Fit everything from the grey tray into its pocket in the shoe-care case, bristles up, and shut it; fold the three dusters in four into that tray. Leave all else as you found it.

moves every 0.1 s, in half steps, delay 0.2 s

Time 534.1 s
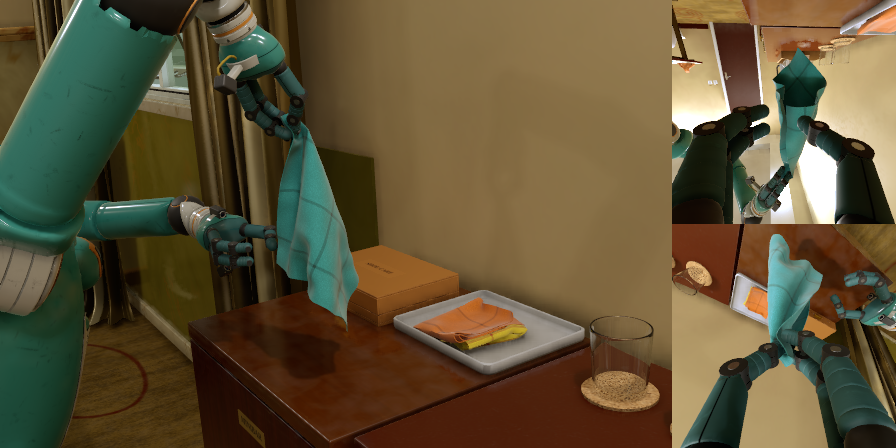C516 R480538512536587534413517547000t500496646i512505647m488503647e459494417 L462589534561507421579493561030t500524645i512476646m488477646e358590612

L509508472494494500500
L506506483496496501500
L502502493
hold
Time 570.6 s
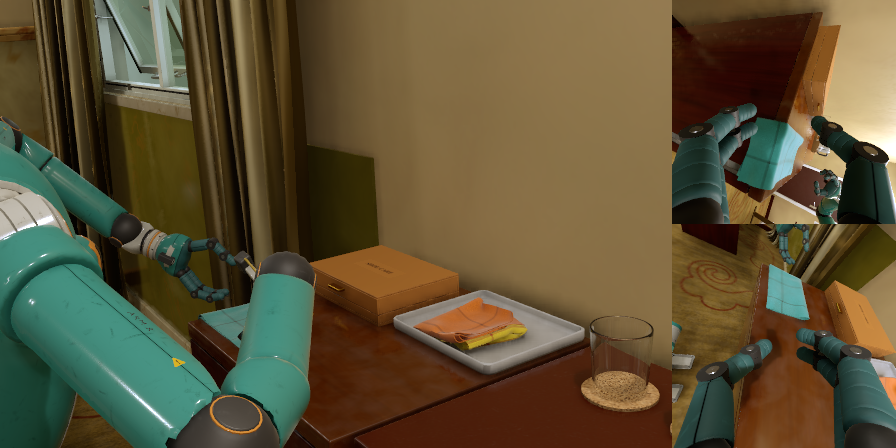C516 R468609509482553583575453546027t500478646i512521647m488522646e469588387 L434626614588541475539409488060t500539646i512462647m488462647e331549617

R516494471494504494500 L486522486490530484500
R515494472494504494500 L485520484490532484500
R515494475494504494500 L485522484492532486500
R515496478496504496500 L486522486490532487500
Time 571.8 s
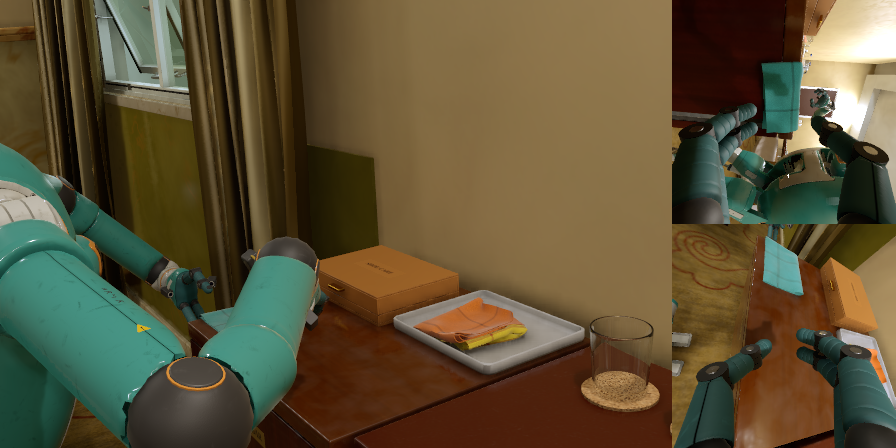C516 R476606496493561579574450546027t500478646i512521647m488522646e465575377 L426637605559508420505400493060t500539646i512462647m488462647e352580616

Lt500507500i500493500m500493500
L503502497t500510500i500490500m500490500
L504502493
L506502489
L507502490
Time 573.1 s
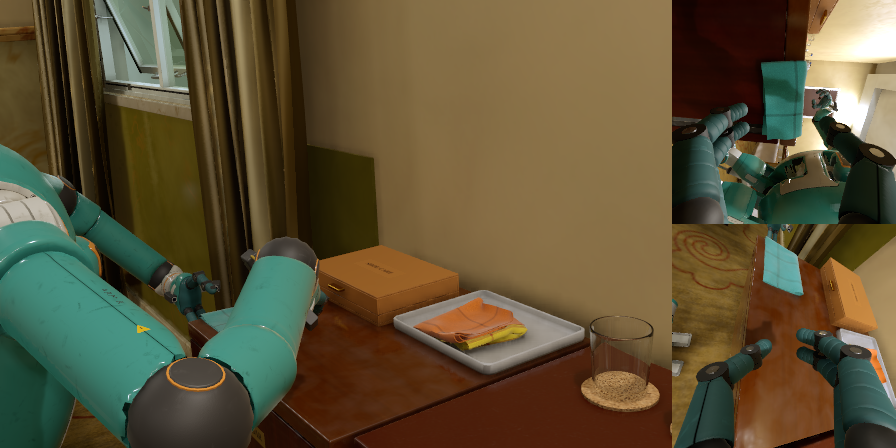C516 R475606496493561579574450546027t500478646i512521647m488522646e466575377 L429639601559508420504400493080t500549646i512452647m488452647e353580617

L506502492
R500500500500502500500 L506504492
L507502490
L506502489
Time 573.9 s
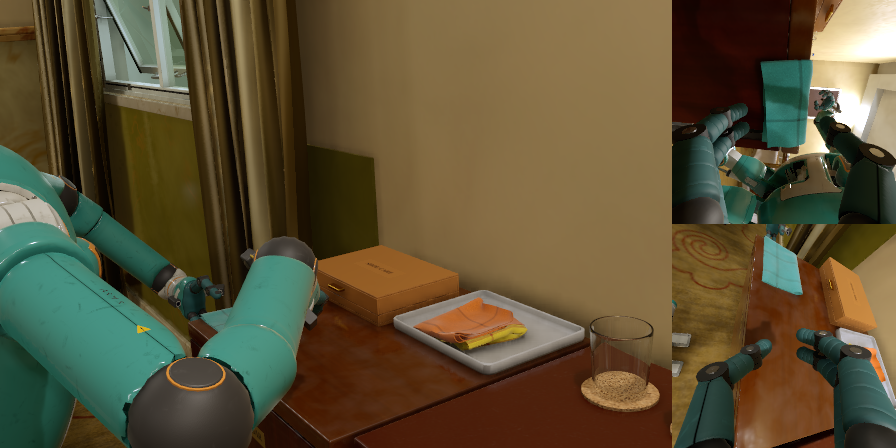C516 R476606496493561579574450545027t500478646i512521647m488522646e466575377 L431640597559509420505400492080t500549646i512452647m488452647e353580617

L506500489
L504500490
L506500492
L506500492
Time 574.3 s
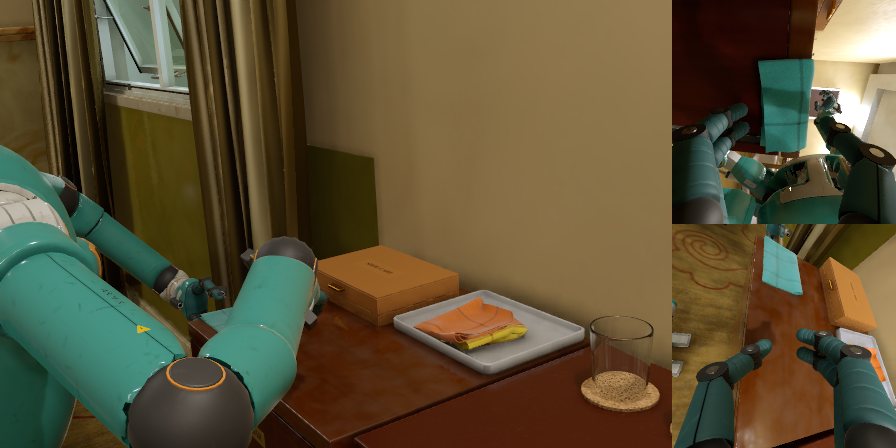C516 R476606496493561579574450545027t500478646i512521647m488522646e466575377 L433640594559509420505400492080t500549646i512452647m488452647e353580617

L506500489
L506500489
L506500492
L504500493
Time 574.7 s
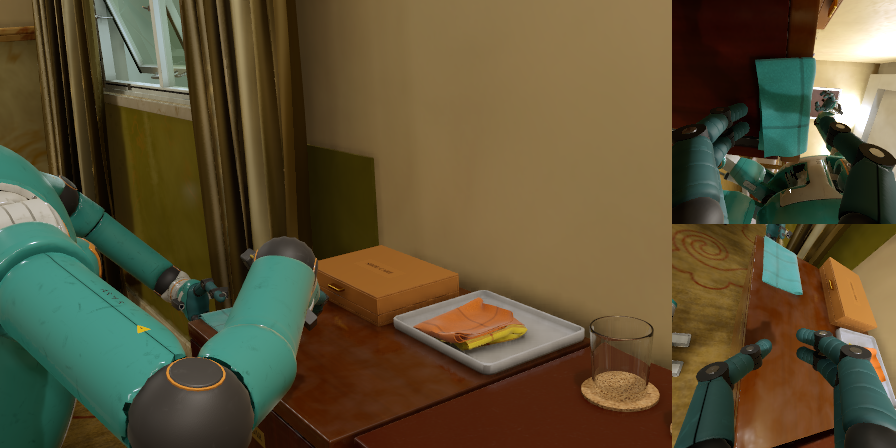C516 R476606496493561579574450545027t500478646i512521647m488522646e466575377 L434640592559509420505400492080t500549646i512452647m488452647e354580617

L503500494
hold
hold
R497502508499500501500
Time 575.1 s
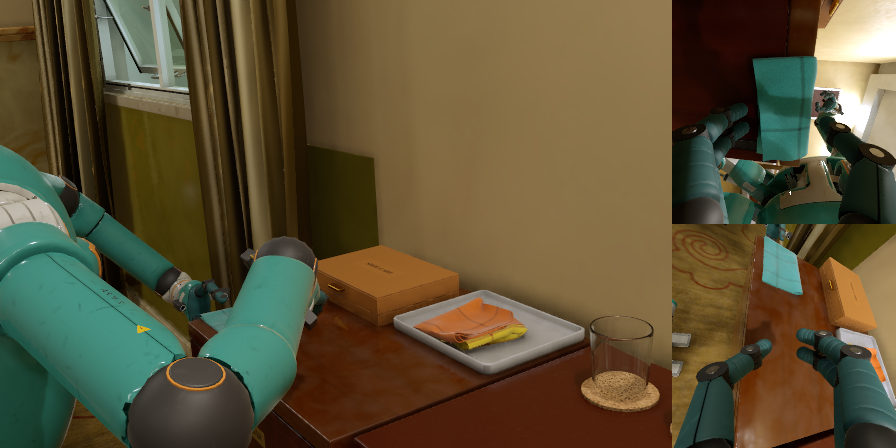C516 R476606496493561579574450545027t500478646i512521647m488522646e466575377 L435640591559509420505400492080t500549646i512452647m488452647e354580617

R493504521
R487506541497500506500
R481508558494498508500
R478510569494498508500
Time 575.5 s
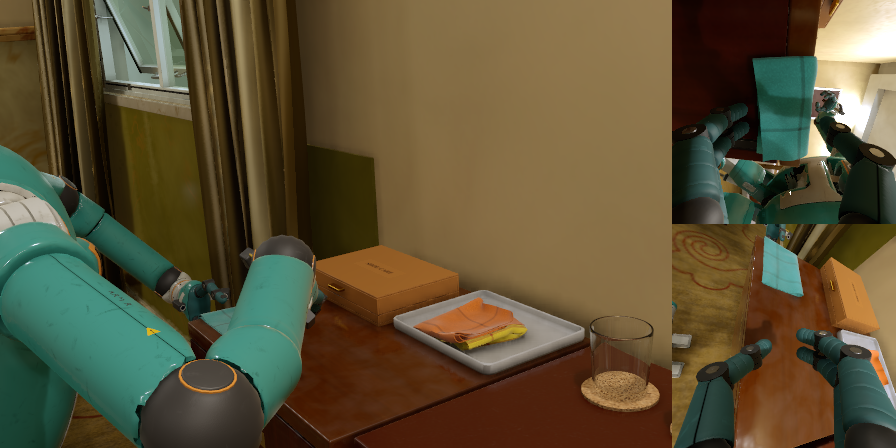C516 R474607499493562578575451545027t500478646i512521647m488522646e467577379 L435640591559509420505400492080t500549646i512452647m488452647e354580617

R475510572494500508500
R475510572493502510500
R475510572493500510500
R475512575494500508500
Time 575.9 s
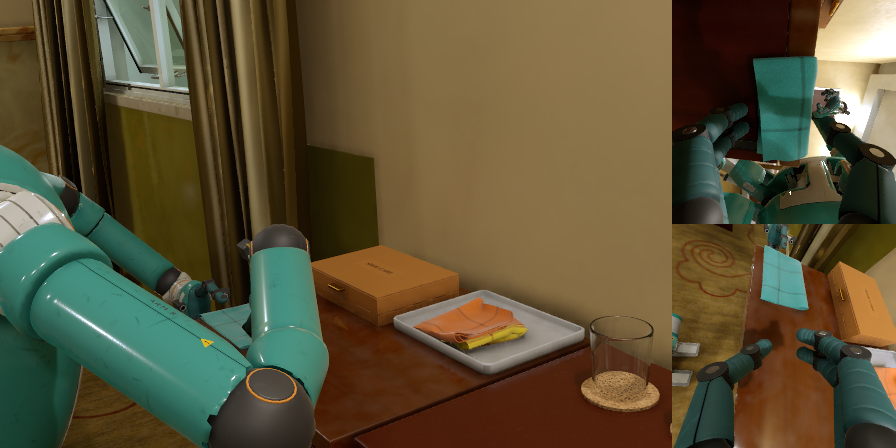C516 R469609514488564576577458548027t500478646i512521647m488522646e476587395 L435640591559509420505400492080t500549646i512452647m488452647e354580617

R476512573494500508500
R478512569496500510500
R479514565496500510500
R482516559494500508500
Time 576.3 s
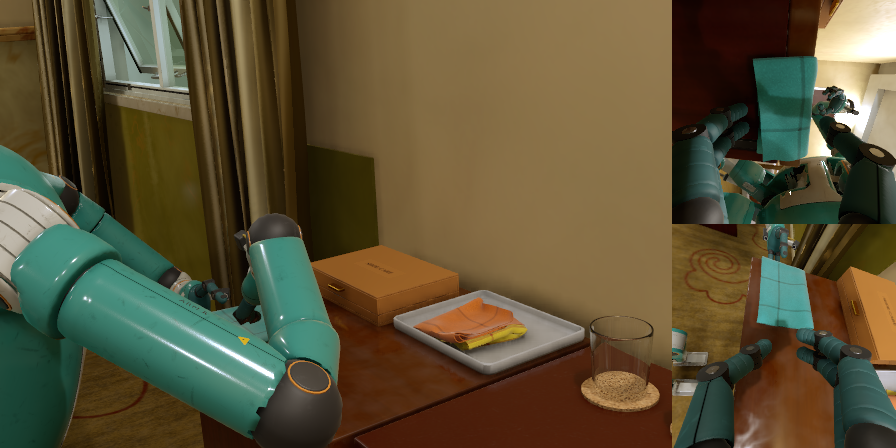C516 R464612530483567572580466550027t500478646i512521647m488522646e482594415 L435640591559509420505400492080t500549646i512452647m488452647e354580617

R485518553496500507500
R485520551496500507500
R485520551496500507500
R485520551497500506500
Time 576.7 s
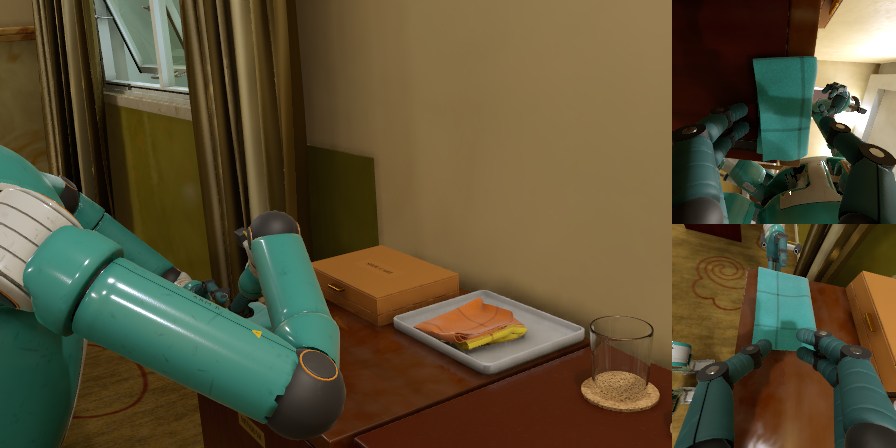C516 R460615542479568570582473551027t500478646i512521647m488522646e482598430 L435640591559509420505400492080t500549646i512452647m488452647e354580617

R486520549497500506500
R488522542497502506500
R489524535496502504500
R493526524497500503500
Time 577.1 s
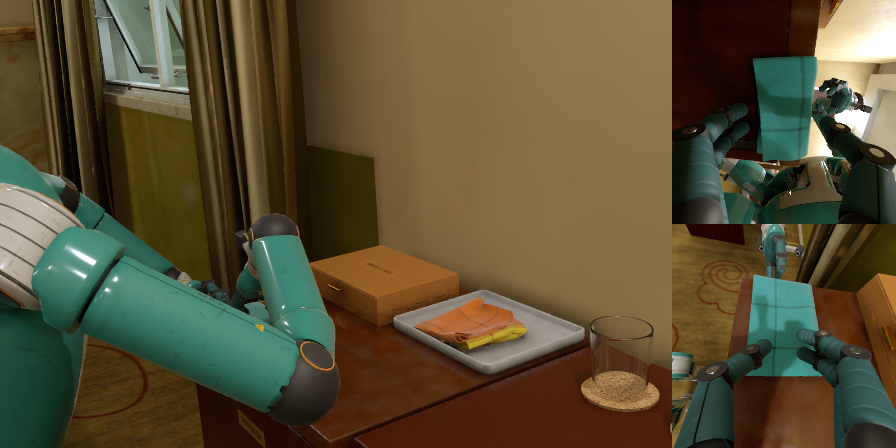C516 R457620553476569568583479552027t500478646i512521647m488522646e481601441 L435640591559509420505400492080t500549646i512452647m488452647e354580617

R497524514
R497520506
R497512503
R499506501
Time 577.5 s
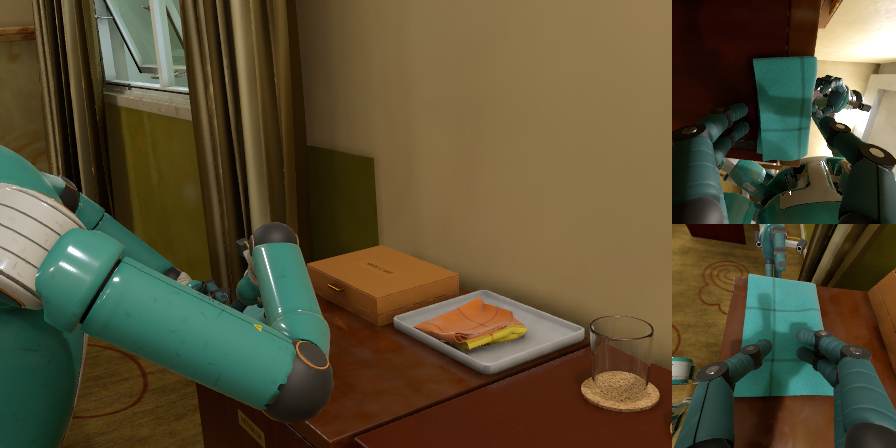C516 R455625558474570567583481552027t500478646i512521647m488522646e479603447 L435640591559509420505400492080t500549646i512452647m488452647e354580617

hold
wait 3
R500502500
R500504500
R500506500
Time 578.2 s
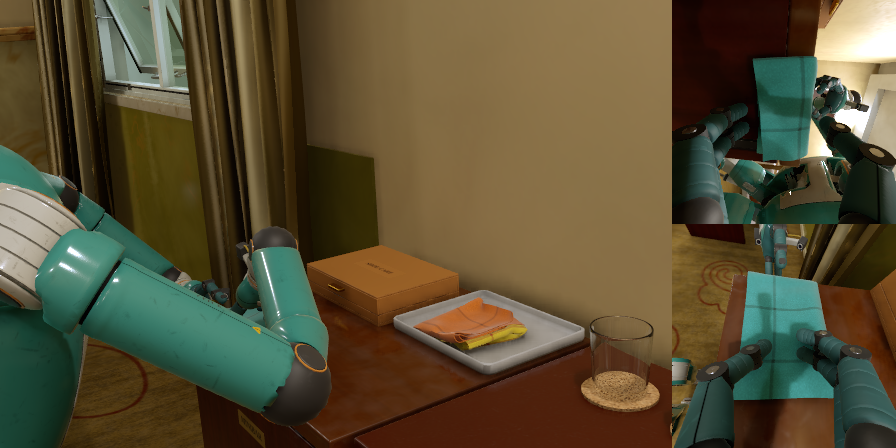C516 R455626558475570567583481552027t500478646i512521647m488522646e478604447 L435640591559509420505400492080t500549646i512452647m488452647e354580617

R500506500
R500506500
R500504500
R500504500
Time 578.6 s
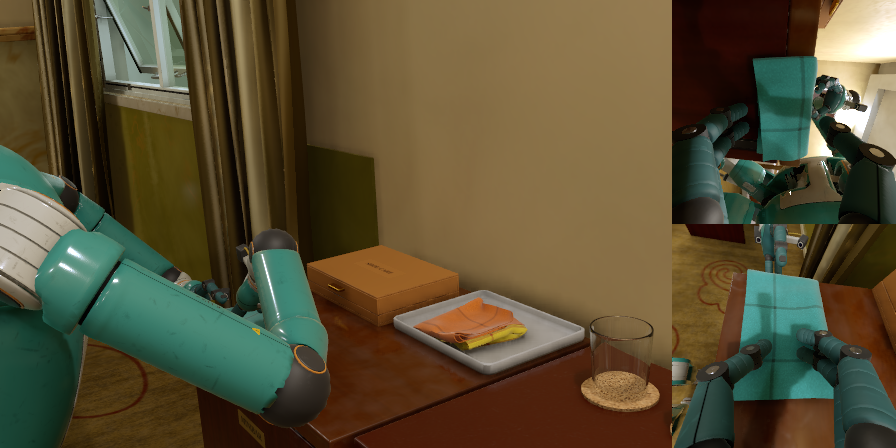C516 R455627558475570567583481552027t500478646i512521647m488522646e478604447 L435640591559509420505400492080t500549646i512452647m488452647e354580617

R500504500
R500504500
R500504500
R500504500
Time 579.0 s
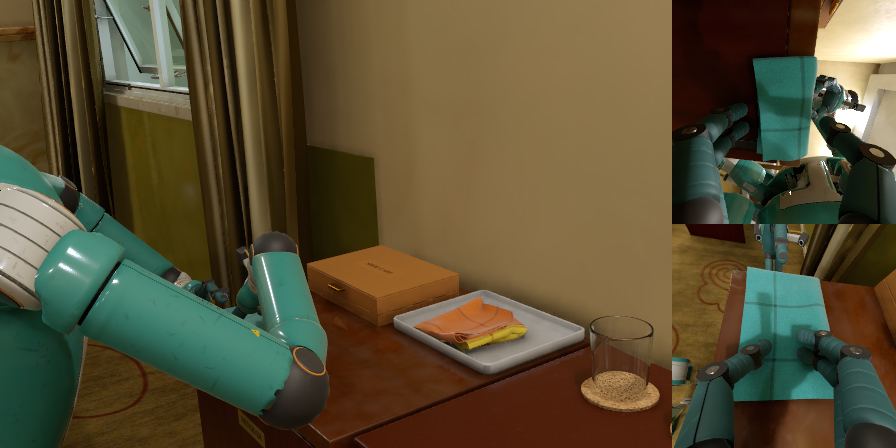C516 R455628558475570567584481552027t500478646i512521647m488522646e478605447 L435640591559509420505400492080t500549646i512452647m488452647e354580617

R500504500
R500506500
R500506500
R500500500
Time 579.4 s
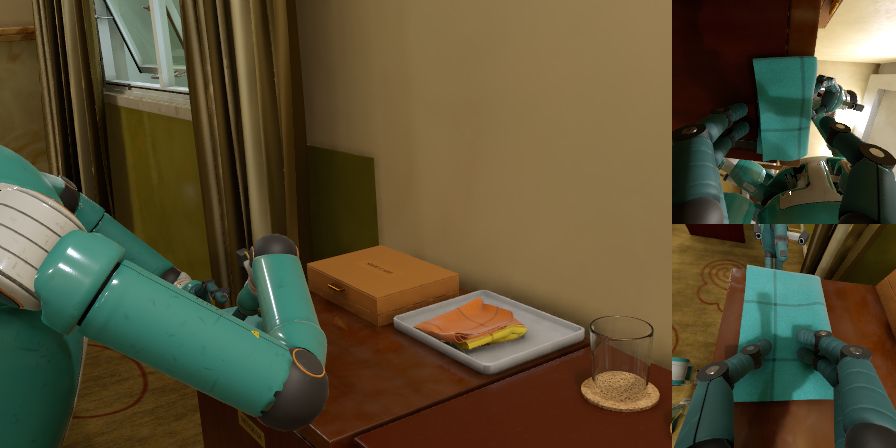C516 R455629558475570567584481552027t500478646i512521647m488522646e477605446 L435640591559509420505400492080t500549646i512452647m488452647e354580617

hold
hold
hold
Rt500499500
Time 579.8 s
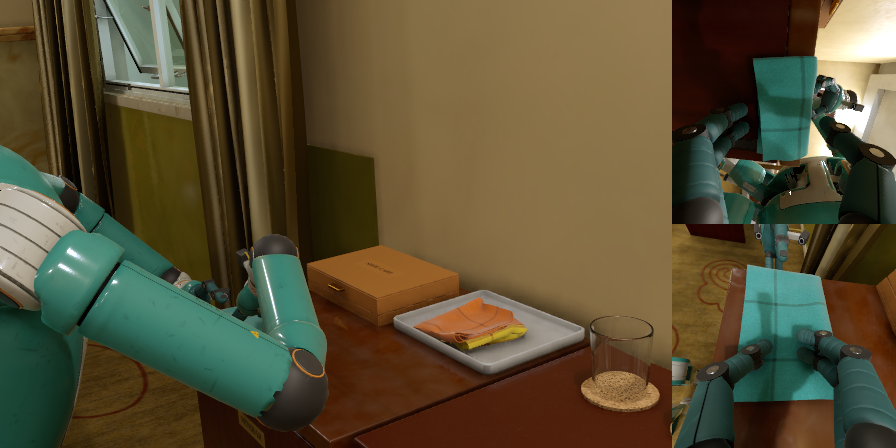C516 R455629558474570567584481552026t500478645i512521647m488522646e477605446 L435640591559509420505400492080t500549646i512452647m488452647e354580617

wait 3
R501502499
R503502497
R504502493
R506502492
R507502490t500499501
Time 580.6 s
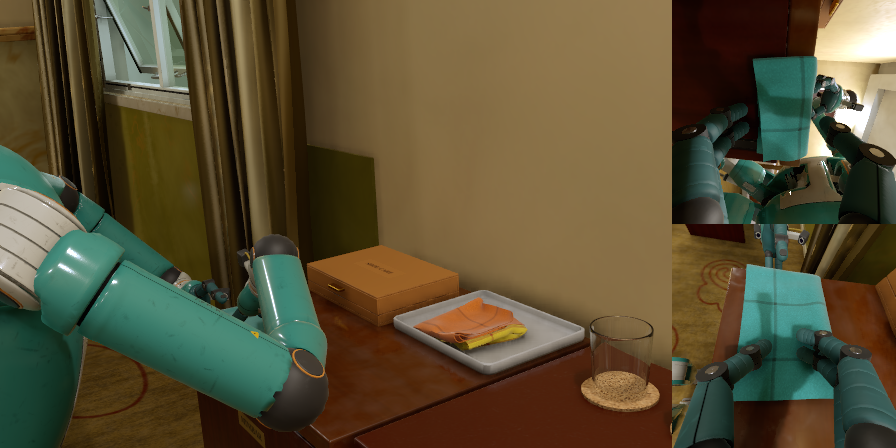C516 R455629557474570567583481552027t500478645i512521647m488522646e477605446 L435640591559509420505400492080t500549646i512452647m488452647e354580617

R507502490
R506502489
R506502489
R506502489
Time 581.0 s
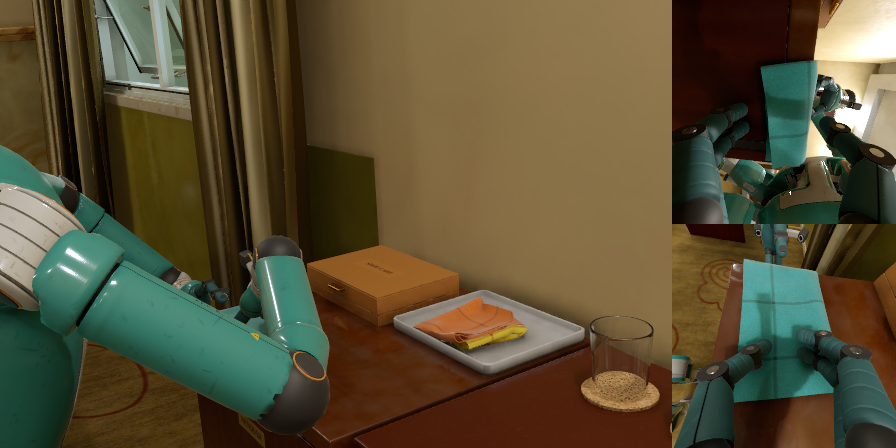C516 R456629555474570567584481552026t500478646i512521647m488522646e478605444 L435640591559509420505400492080t500549646i512452647m488452647e354580617

R506502492
R504502493t500499500
hold
hold
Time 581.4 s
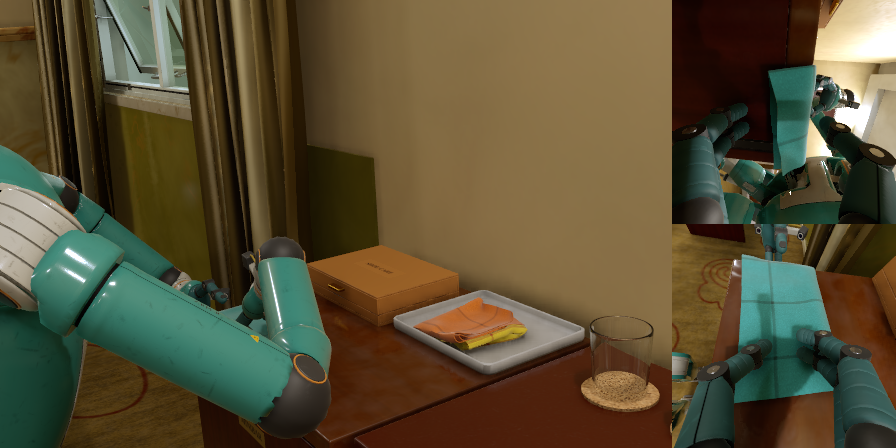C516 R457629554474570567584481552026t500478646i512521647m488522646e478605442 L435640591559509420505400492080t500549646i512452647m488452647e354580617

hold
hold
hold
hold
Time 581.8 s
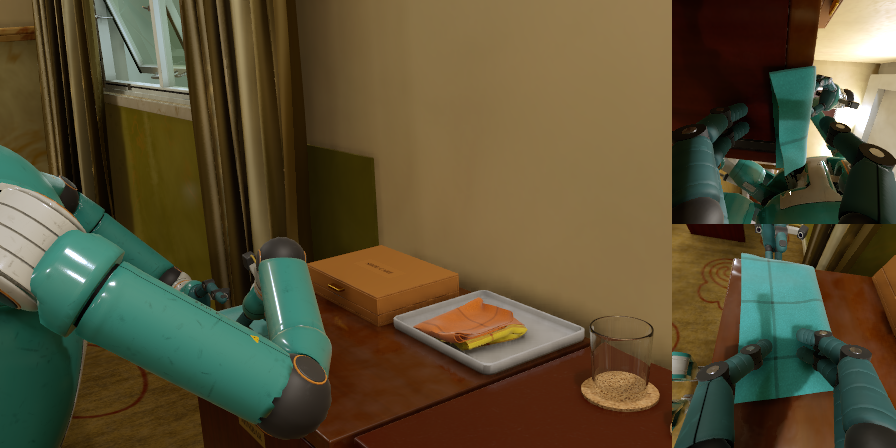C516 R458629553474570567584481552026t500478646i512521647m488522646e478605441 L435640591559509420505400492080t500549646i512452647m488452647e354580617

hold
R500504497
R503504494
R503504492t500498500
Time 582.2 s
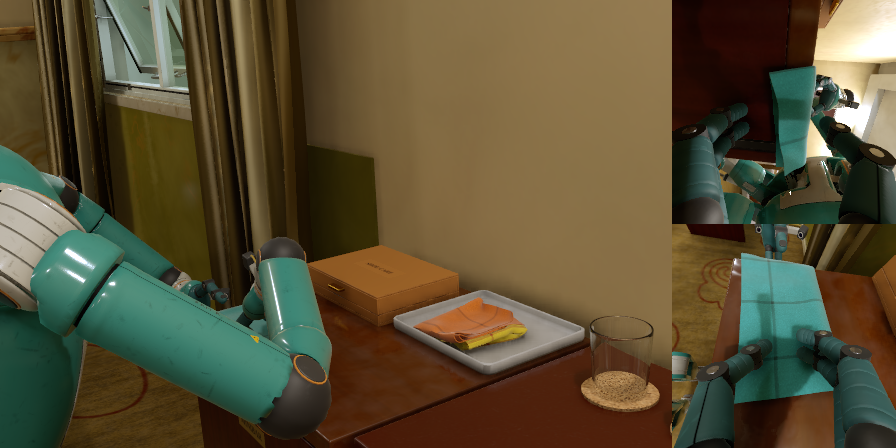C516 R458629553474570567584481552026t500478646i512521647m488522646e478605441 L435640591559509420505400492080t500549646i512452647m488452647e354580617

R502504493
hold
hold
hold
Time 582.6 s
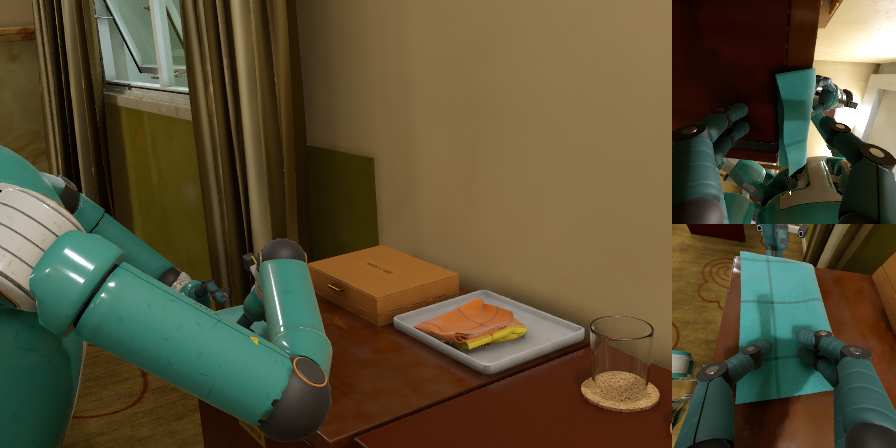C516 R458629552474570567584481552026t500479645i512521647m488522646e478605440 L435640591559509420505400492080t500549646i512452647m488452647e354580617

Rt500497501
hold
R500502497
R500498497
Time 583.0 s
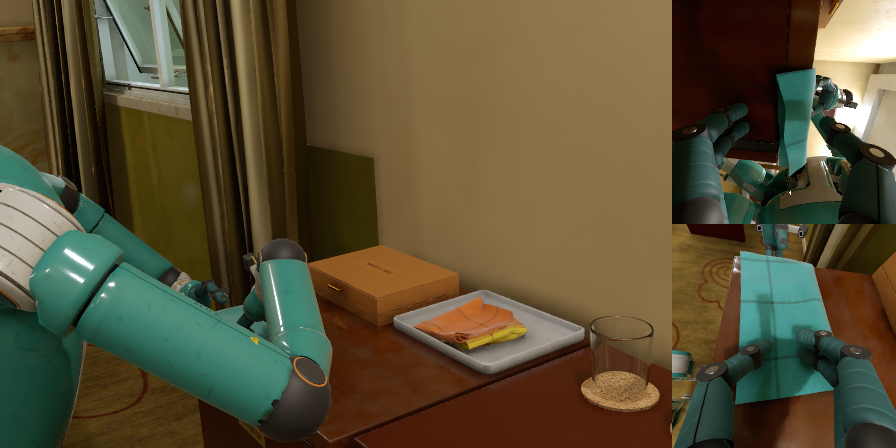C516 R458629552474570567584481552026t500478645i512521647m488522646e478605440 L435640591559509420505400492080t500549646i512452647m488452647e354580617

R500490500t500497501 L499498499
R500480500 L499498499500498500500
R502474493501500499500t500500501 L499498499
R505470482503500497500t500502500 L499498499
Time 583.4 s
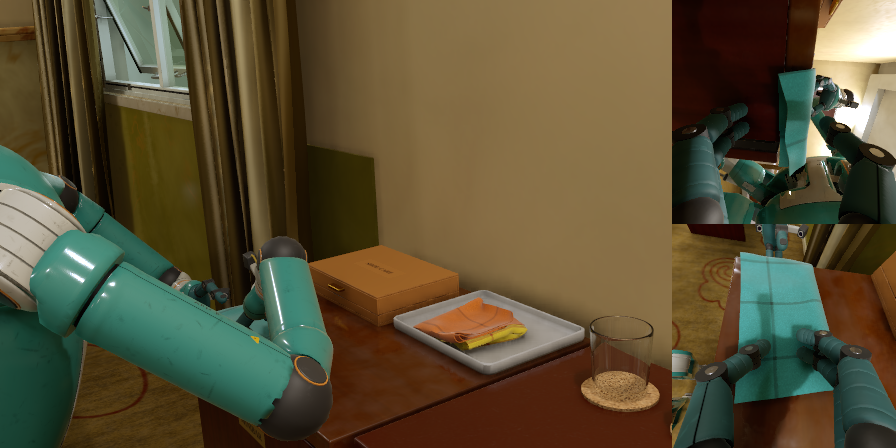C516 R458628552475570567584481552029t500476646i512521647m488522646e478604440 L435640591559509420505400492080t500549646i512452647m488452647e354580617

R509466466504500496500 L500496497500498500500
R512464452504500493500 L499496496
R515462441506500492500 L497496497500498500500
R517464437507500490500 L497496497500498500500
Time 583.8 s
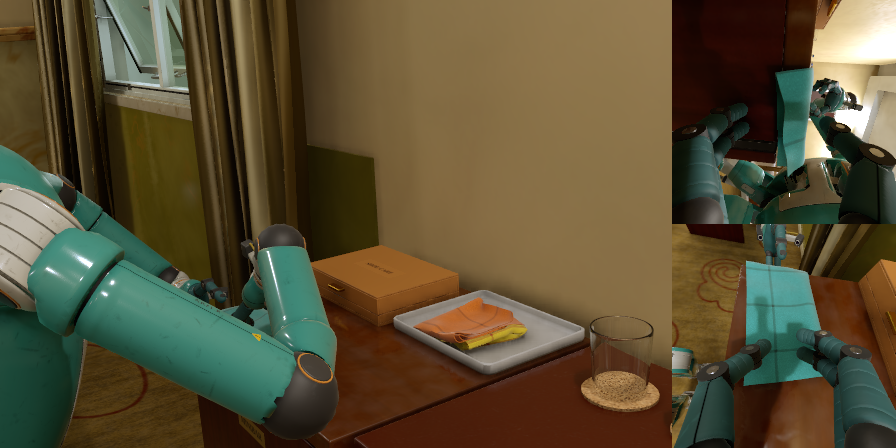C516 R460621546477569569583478551027t500477646i512521647m488522646e480602436 L435639590560509421505400492080t500549646i512452647m488452647e352579617

R517466434506500489500 L499496496500498500500
R518472432504500490500 L497496497500496500500
R521480432506500492500 L497496497
R522484428507500490500 L496496496500498500500
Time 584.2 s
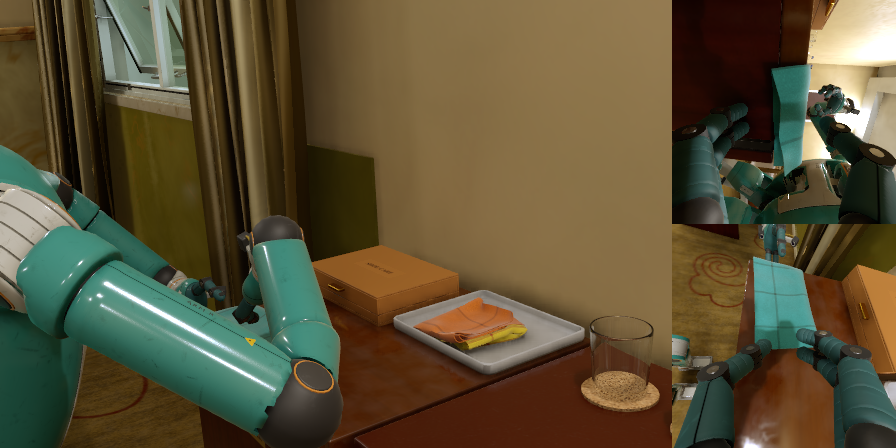C516 R463613533482567572581469549027t500477646i512521647m488522646e482598422 L434638589562509422505400492080t500549646i512452647m488452647e351578617

R524486427507500490500 L499496496500498500500
R522488428506500489500 L499496496
R522490428504500490500 L499496499499498499500
R522490428506500492500 L499498499
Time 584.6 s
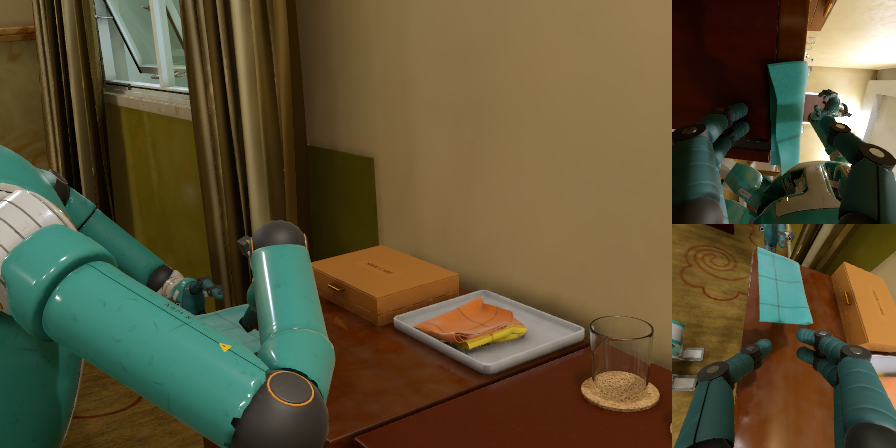C516 R469610517487565575579461548027t500477646i512521647m488522646e479591403 L434637589563509423505400492080t500549646i512452647m488452647e349577618

R521490432506500492500 L499498499500498500500
R521490435506500492500e460438427 L500498497
R516492451504500493500 L500498497
R509494469503500494500
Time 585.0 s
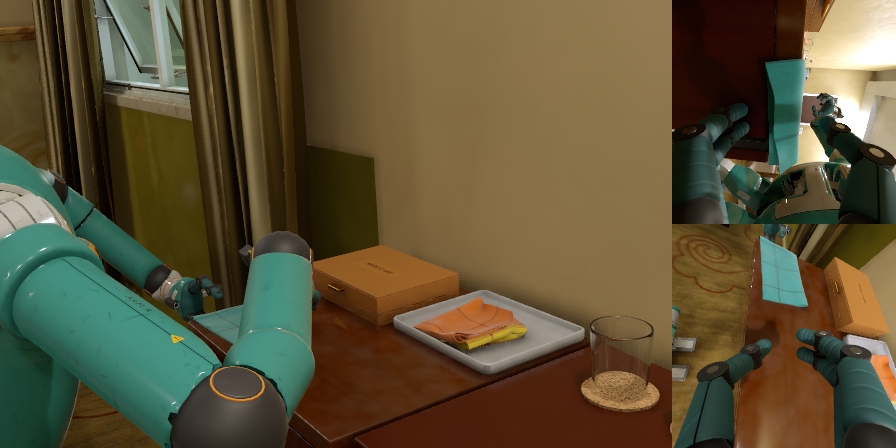C516 R473608504491563577576454546027t500477646i512521647m488522646e471581385 L433637588564509424505400493080t500549646i512452647m488452647e348576618

R505498485
R503500494
hold
hold
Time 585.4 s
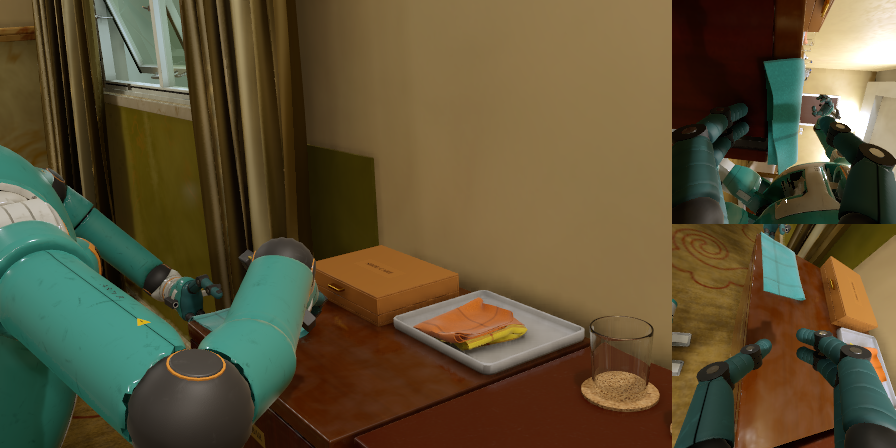C516 R475606496494561579574450545027t500477646i512521647m488522646e466573377 L433637588564509424505400493080t500549646i512452647m488452646e348576618

hold
L499496499
L499494499500504500500
L499492499499506499500
L499490499499508499500
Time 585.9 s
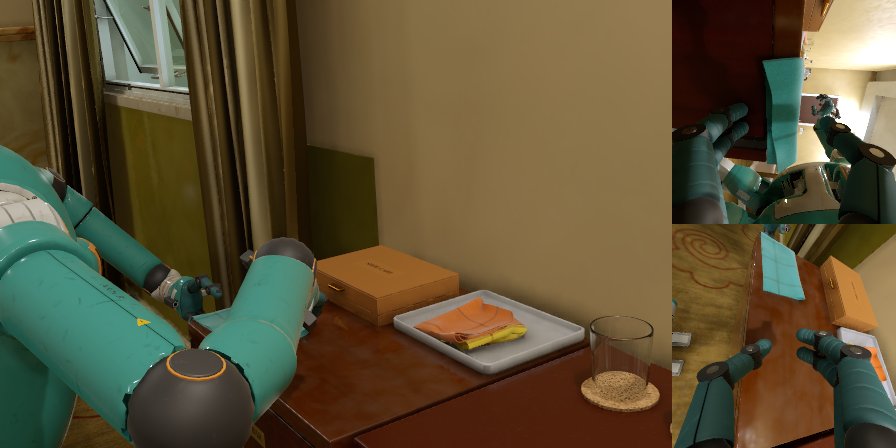C516 R475606496494561579574450545027t500477646i512521647m488522646e466573377 L433636588564509424505400493080t500549646i512452647m488452646e348576618

L499488499500508500500
L500488500
L500488500
L500488500
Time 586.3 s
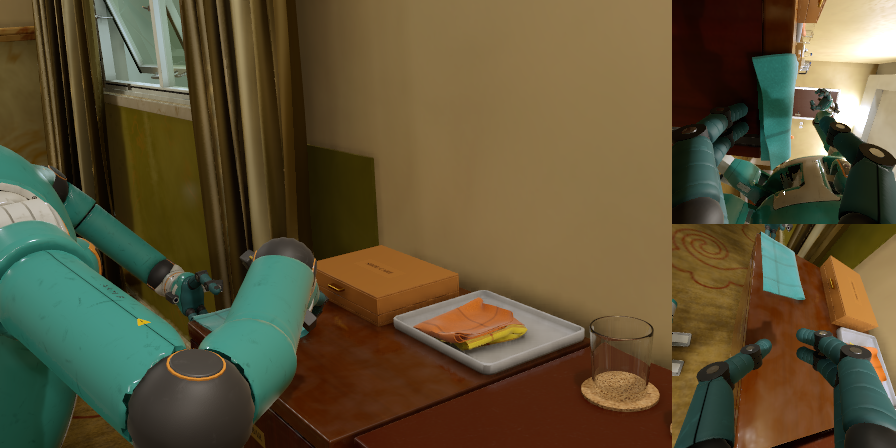C516 R475606496494561579574450545027t500477646i512521647m488522646e466573377 L433634588560509420504400492080t500549646i512452647m488452646e349575618

L499488501
L500488500
L500488500
L499488501
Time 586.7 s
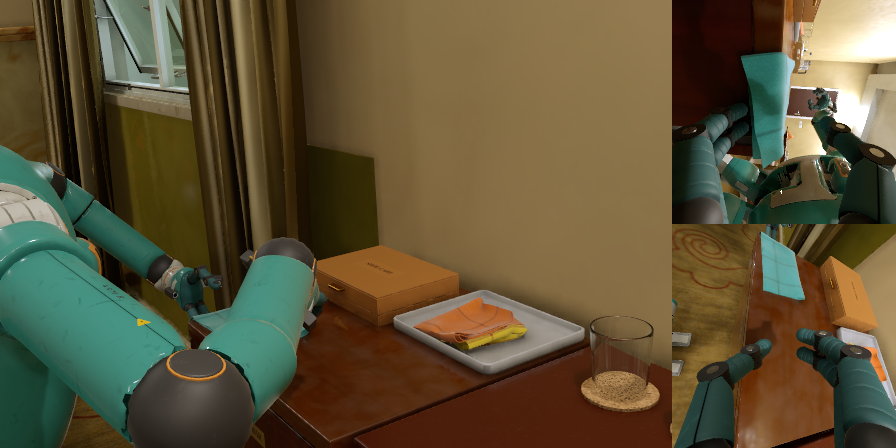C516 R475606496494561579574450545027t500477646i512521647m488522646e466573377 L433631588560509420505400492080t500549646i512452647m488452646e348573618

L499488501
L499488501
L499490501
L497490503
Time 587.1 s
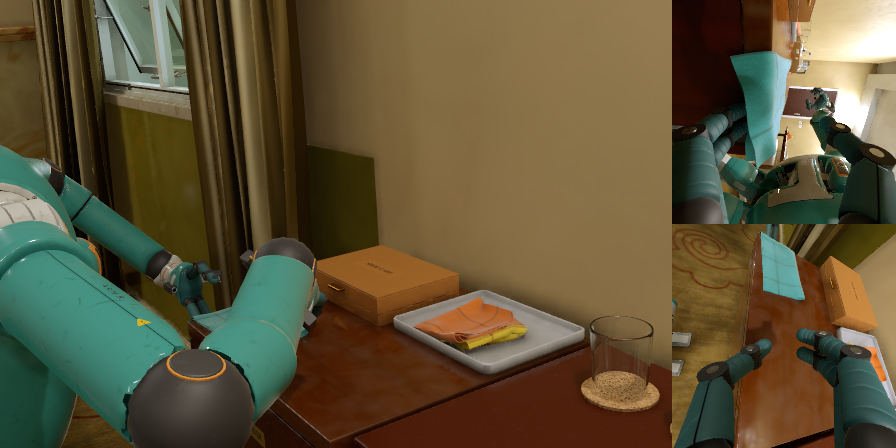C516 R475606496494561579574450545027t500477646i512521647m488522646e466573377 L432629588560509420504400492080t500549646i512452647m488452646e347571619

L500490503
L500492503
hold
hold
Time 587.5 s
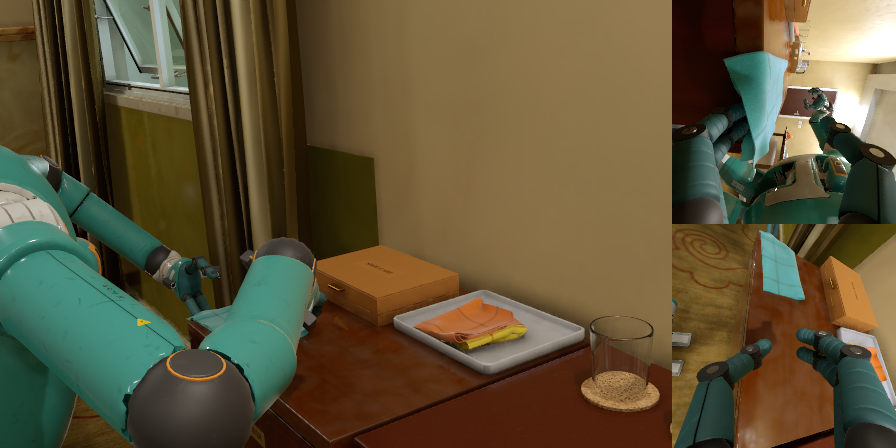C516 R475606496494561579574450545027t500477646i512521647m488522646e466573377 L432627588560509420505400493080t500549646i512452647m488452646e346570619

hold
L499502501t500494500i500504500m500505500
L499502501499502501500
L499504501i500504500m500505500
Li500505500m500505500
Lt500496500m500505500
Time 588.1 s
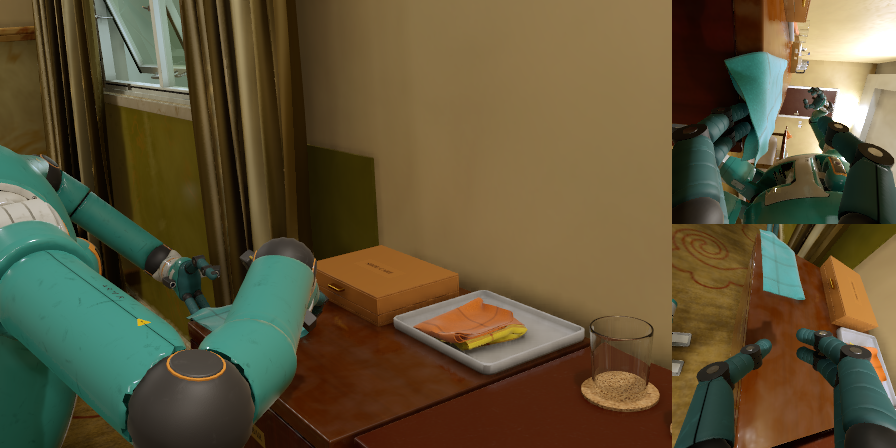C516 R475606496494561579574450545027t500477646i512521647m488522646e466573377 L432627589559509420505400493073t500545646i512455647m488455646e346570619

L500502500t500496500i500505500m500505500
L500504500t500496500i500505500m500505500
Lt500495500i500505500m500505500
L501502499t500495500i500505500m500505500
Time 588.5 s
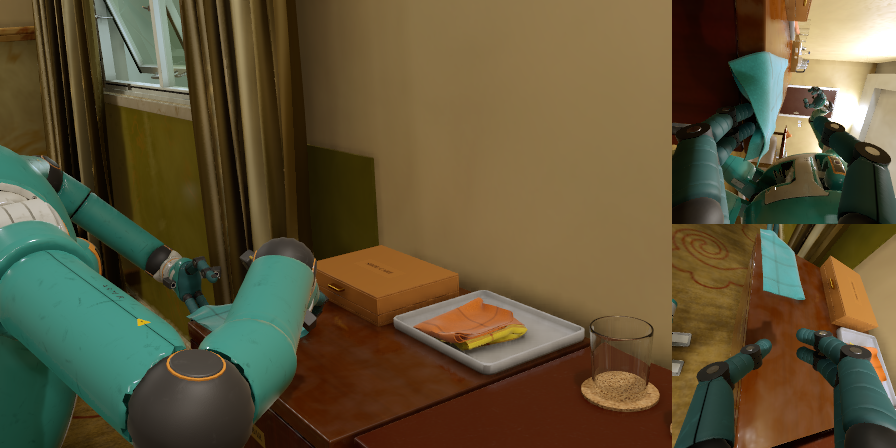C516 R475606496494561579574450545027t500477646i512521647m488522646e466573377 L432627589559509420505400493064t500541646i512459647m488460646e346570619

L501502499t500495500i500505500m500505500
L500504500t500495500i500505500m500505500
Lt500495500i500505500m500505500
L500502500t500495500i500506500m500505500
